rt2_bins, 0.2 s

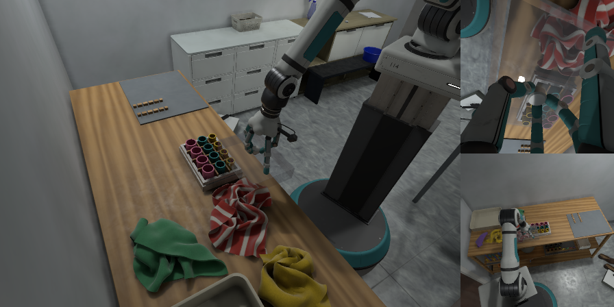R 596 -241 169, 11 -11 -99, 64 -75 16, 24, tips 0 -19 146, 100 -32 140, 12 16 146, -13 17 146, -98 -32 141. Base. Camera 1150 156 769, -54 -50 -68, -71 70 5

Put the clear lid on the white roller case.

0 139 92 128 128 127 126 240 128 128 128 128 128 128 128 128 128 129 128 128 128 128 128 128 128 128
